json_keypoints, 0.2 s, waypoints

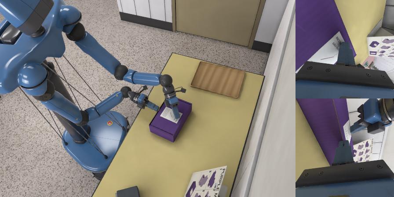R 574 -1 843, 94 -30 -18, 17 -7 98, 2. L 710 -44 856, 37 -56 -74, 40 -62 68, 0. Base. Camera 862 -843 2189, -22 55 -81, 97 22 -11
{"right": {"points": [461.9, 34.3, 864.4, 572.6, -0.4, 831.9, 576.3, -2.0, 853.2]}, "left": {"points": [665.4, 23.4, 944.2, 714.0, -50.4, 862.5, 706.0, -38.0, 849.0]}, "base": [0.0, 0.0, 0.000]}

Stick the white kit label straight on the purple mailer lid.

{"right": {"points": [467.5, 32.1, 839.0, 575.2, -1.4, 795.2, 582.2, -3.6, 824.7]}, "left": {"points": [652.7, 29.5, 938.4, 700.5, -44.3, 856.1, 692.4, -31.8, 842.7]}, "base": [-0.8, 0.1, 0.001]}
